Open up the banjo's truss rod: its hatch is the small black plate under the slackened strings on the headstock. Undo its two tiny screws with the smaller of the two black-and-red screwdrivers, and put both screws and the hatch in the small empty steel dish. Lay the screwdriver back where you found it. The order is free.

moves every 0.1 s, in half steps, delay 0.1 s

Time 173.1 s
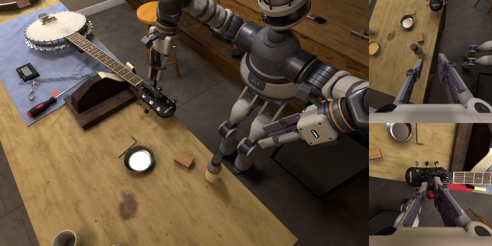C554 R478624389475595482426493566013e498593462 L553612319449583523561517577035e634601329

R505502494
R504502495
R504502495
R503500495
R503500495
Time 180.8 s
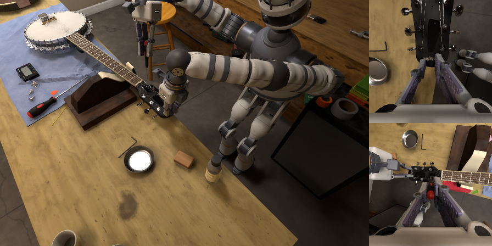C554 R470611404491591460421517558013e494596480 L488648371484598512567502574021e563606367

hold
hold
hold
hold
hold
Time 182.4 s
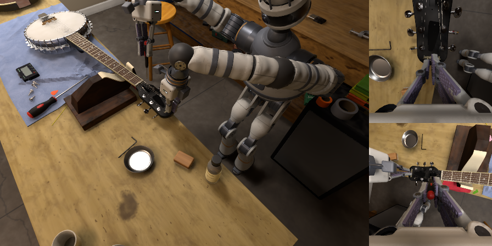C554 R470611404491591460421518558013e494596480 L488645371481598509567506574004e565602366

hold
L492494480489508508500
L481488460479518516500
L477486447475520519500
R503502495502500501500 L476492444475520519500e512498475
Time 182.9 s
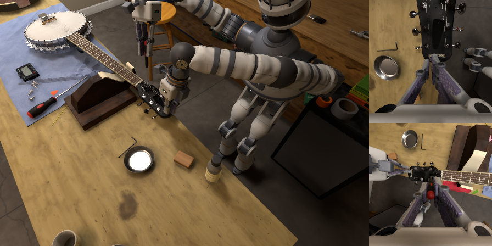C554 R470611404491591460421518558013e494596480 L487643367476597503571515569004e567601365

R511508477505502503500e501496474 L474502434475520519500
R522514455512504503500e506492450 L470512424474520521500
R528518442515504505500 L469520416473520520500
R528516440515504505500 L469518416473520520500
R527518444513504504500 L472520420474520521500
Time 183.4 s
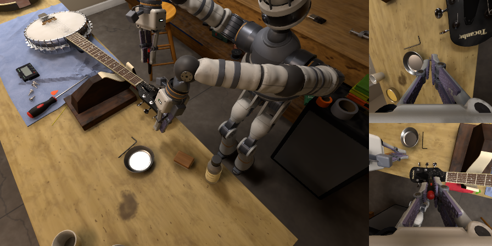C554 R473614396488594468422511561013e495594471 L480645349460591488577541549004e570603358

R527518444513502504500 L471520426477518520500
R527518444513502504500 L476522444482514514500
R529518443513504506500 L480526464489508508500
R529518445513504506500 L483526481
R528518447513502506500 L483528490
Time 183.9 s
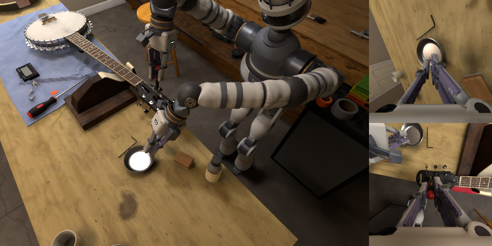C554 R481619381484597481423500564013e503592452 L473650333446582480576558530004e571608351

R521520457509502504500 L484528492
R514522471505502503500 L485528495
R510524485 L486526498
R508524493e488512501 L487524496
R506516496 L490518497
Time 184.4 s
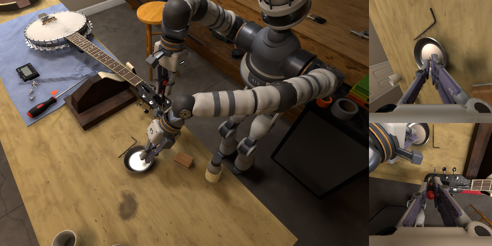C554 R486623372481598489425493565013e510593439 L469657331445581480576558529004e567614354

hold
hold
L502500501
hold
hold
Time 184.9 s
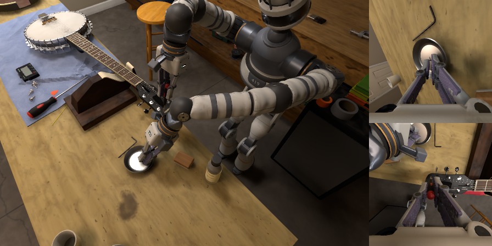C554 R487626371481598489425493565013e509595439 L468660330445581479576559529004e566616355

R499502502 L500498500500500500510
R496504503 L500498500500500500506
R496504505 L500500500
R497504505
R500502504
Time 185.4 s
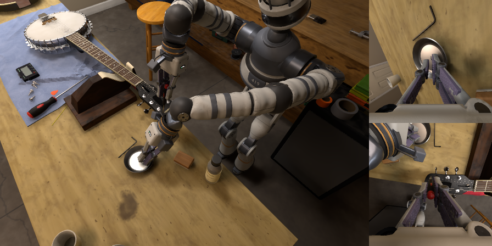C554 R486627371481598489425493565013e508595440 L468660330445581479576559529013e566616355

R503502504
R503500504
R505500504
hold
R504500502
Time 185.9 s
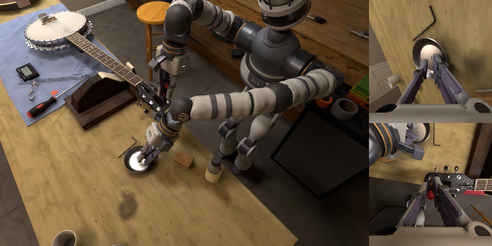C554 R487627372481597489425493565013e507595442 L468660330445581479576559529012e566616354

R505500503
hold
R503500504
R503500504
hold
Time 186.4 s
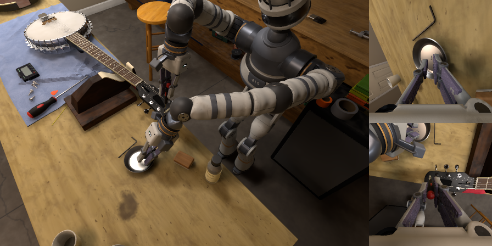C554 R487627373481597489425493565013e506594443 L468660330445581479576559529012e566616354

hold
hold
R501502498 L504492500
L509482500
R503500499 L509478500
